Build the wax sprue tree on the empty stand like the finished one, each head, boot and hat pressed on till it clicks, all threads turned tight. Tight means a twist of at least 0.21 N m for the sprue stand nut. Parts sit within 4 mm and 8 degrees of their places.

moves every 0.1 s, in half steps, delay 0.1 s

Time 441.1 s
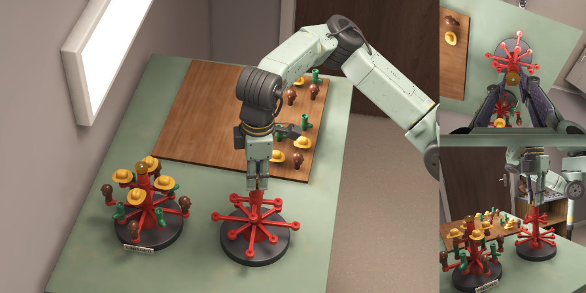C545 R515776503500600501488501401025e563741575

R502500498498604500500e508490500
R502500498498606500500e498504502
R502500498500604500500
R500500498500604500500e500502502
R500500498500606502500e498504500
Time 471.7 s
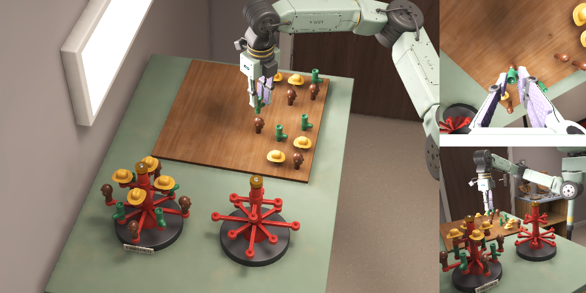C545 R518795582500600500567500574021e600756609

R480490399500412500500
R478492393500410500500
R476492389500412500500
R476492383498414500500
R476494381498422500500
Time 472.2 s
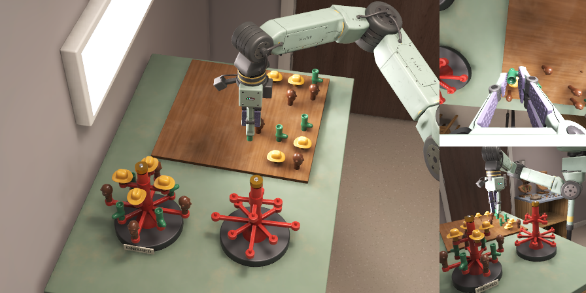C545 R512793554500600501493499600021e583755601

R478496379498430500500
R478498381500444500500
R480500387500460502500
R484502403498474502500
R489502430498488500500
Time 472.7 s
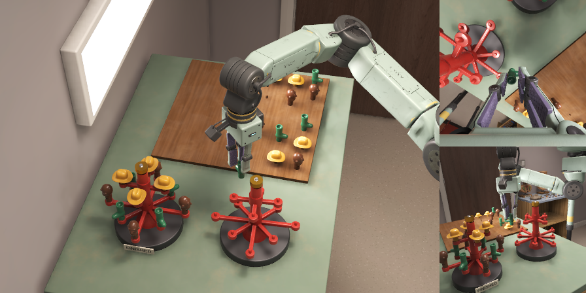C545 R507792523500600501444499583021e565754586

R493500460498496500500
R497500482
hold
hold
hold
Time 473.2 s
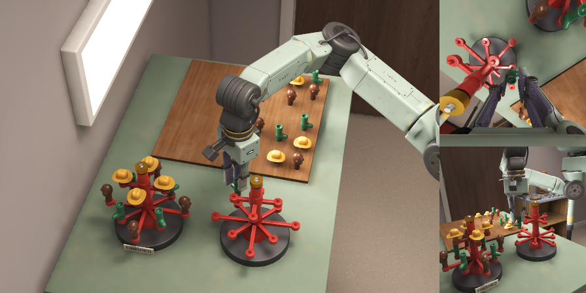C545 R505792516500600500441500580021e562754583

hold
R500514500504500500500
R502526498506500502500
R502524498
R500516500
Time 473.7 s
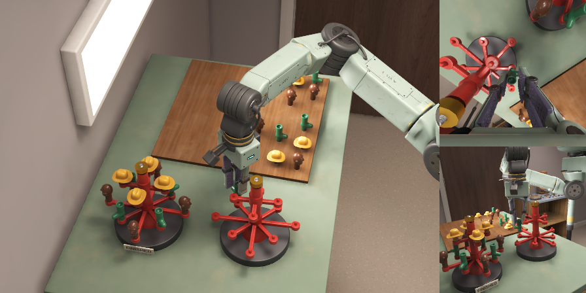C545 R506796516499600502441497580021e562755583

R500512500
R500512500
hold
hold
hold
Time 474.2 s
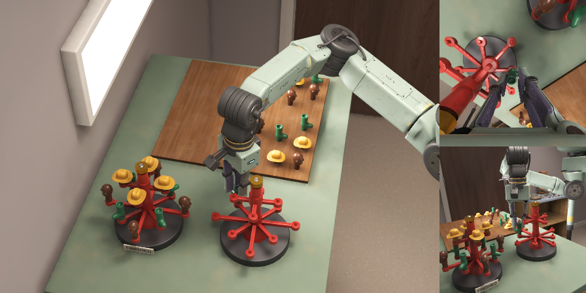C545 R506798516499600502441498581021e562756584

R500508500
R500514500
R500520500
R500528500
R498530500
R498524500
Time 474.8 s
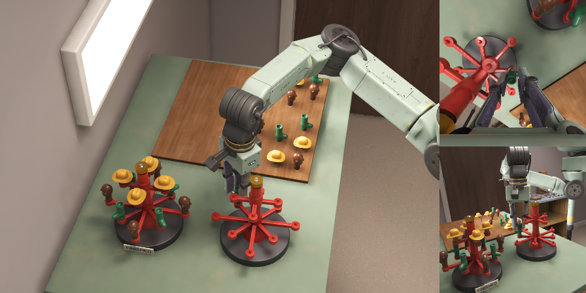C545 R506799516498600502441497581021e562756584

R498512500
R498498500e496506498
R498494500
hold
hold
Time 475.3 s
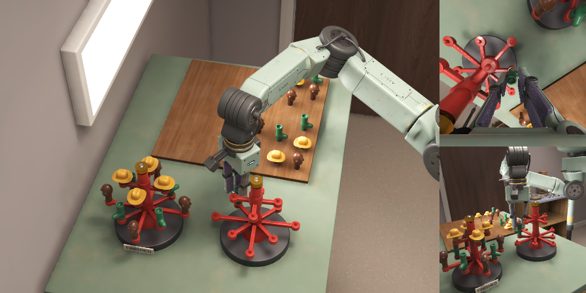C545 R506799516499600502441498581021e561757584

R500494500500500500519
hold
hold
hold
hold
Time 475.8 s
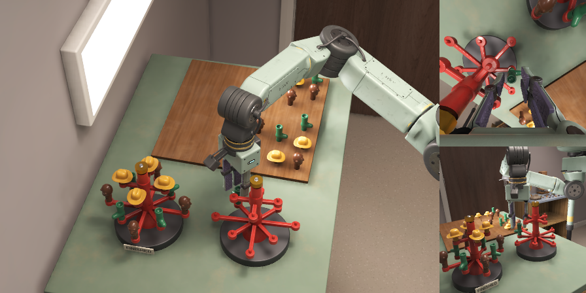C545 R506798516499600502441497581040e561757584

hold
R500488500
R500468500
R502446512500504500500
R507434536500508500500
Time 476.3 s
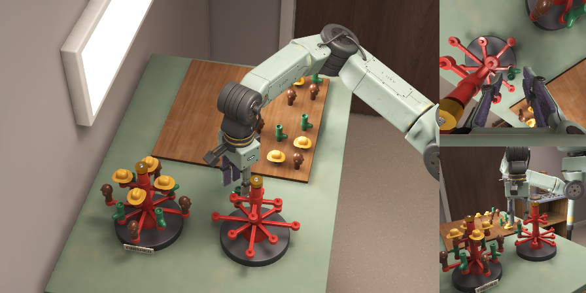C545 R506792517499600502442498581040e562754583

R512446564500516500500
R519470587498524500500
R520494601498530500500
R520508601500534498500
R518516601500536498500
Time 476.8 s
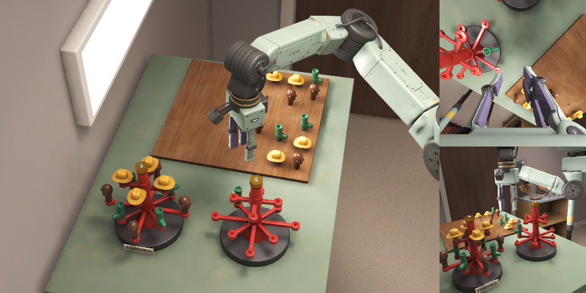C545 R510785539499600501461498592040e576752595

R518520597500536500500
R518524597500536500500
R518528597500536500500
R518532597500536500500
R518534597500534500500e565500528
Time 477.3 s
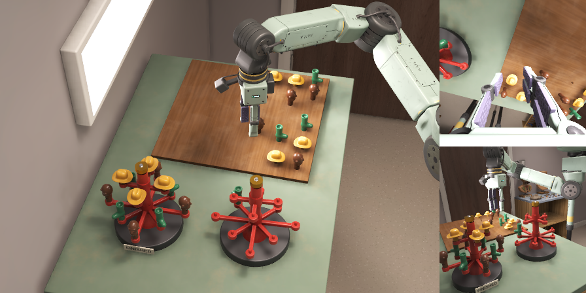C545 R515792565500600501493499600040e592756606

R519538595500532500500e563496522
R519544591500528500500e553512522
R515546577500520500500e541522520
R510544556500512500500
R505532530500506500500
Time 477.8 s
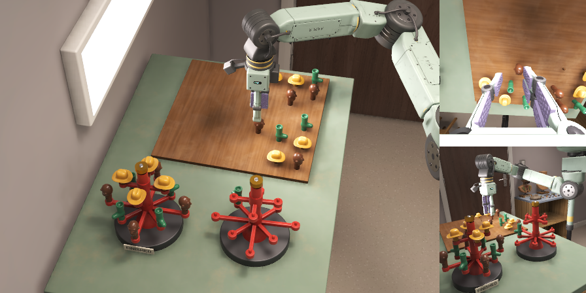C545 R519803586500600500515500599040e604759611

R504516512
hold
hold
hold
R498520500500508500500
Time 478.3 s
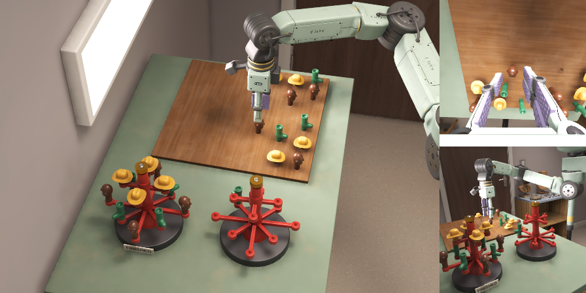C545 R520805587500600500516500599040e605760612

R498540500500514500500
R498546500500512500500
R500536500
R500520498
hold
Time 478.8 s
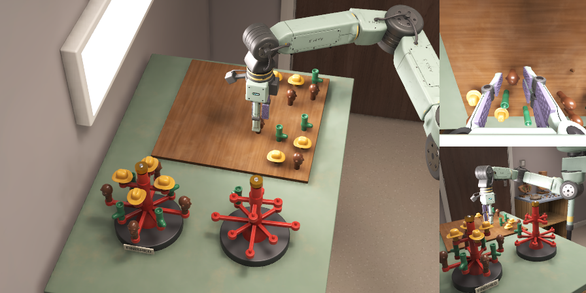C545 R519814587500600500523500597040e606763613

R500502500
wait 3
R500498500500500500460
hold
R500500500
hold
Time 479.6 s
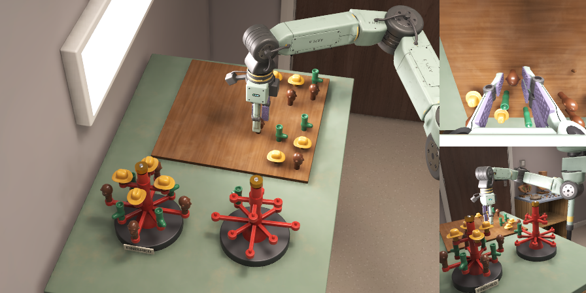C545 R519814587500600500523500597028e606763613

hold
hold
hold
hold
R500488500
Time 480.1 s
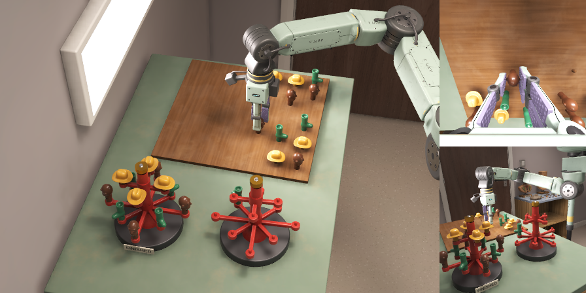C545 R519815587500600500523500597024e606763613

R500466500
R504444490
R513432470
R526434445500498500500
R535448423
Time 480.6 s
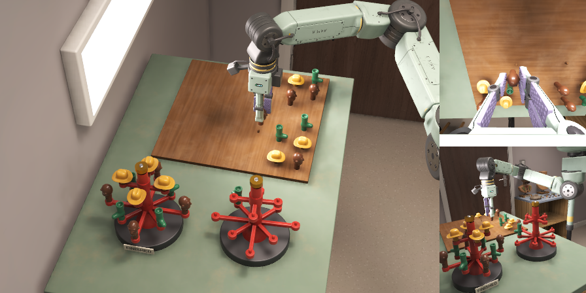C545 R522801581499600500523500597024e606756611

R539462409
R540472401500496498500
R540480397
R540486395498496500500
R538490393
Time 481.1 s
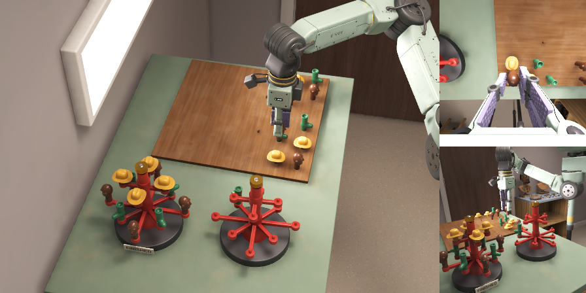C545 R533793555499600501520499598024e605748607

R534492393498498498500
R532496389498496498500e445494480
R528498389e431510479
R524500391498496500500e427502469
R518500389e413504459
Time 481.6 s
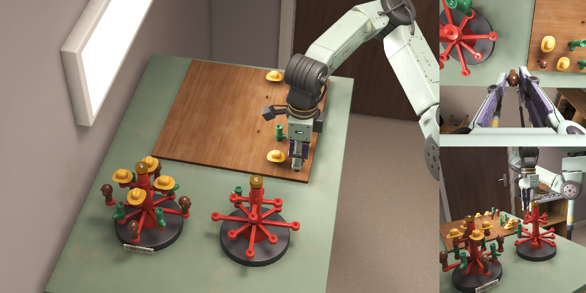C545 R541792527500600501517499598024e591745600

R508502390e408504449
R496506392498498500500e398516438
R484506403e410512435
R473506431
R473504459
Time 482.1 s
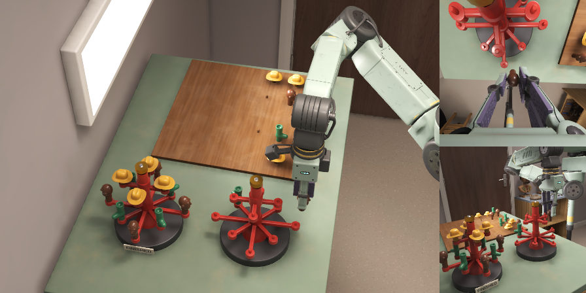C545 R539793501500600501516499599024e568746585

R485502481
hold
hold
hold
hold
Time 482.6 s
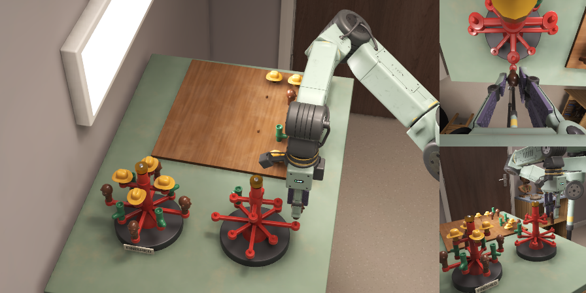C545 R537794499500600500516500599024e567746583

R502514500502498498500
R502524500504498498500
R500524500
R500516500502500500500
R500512500
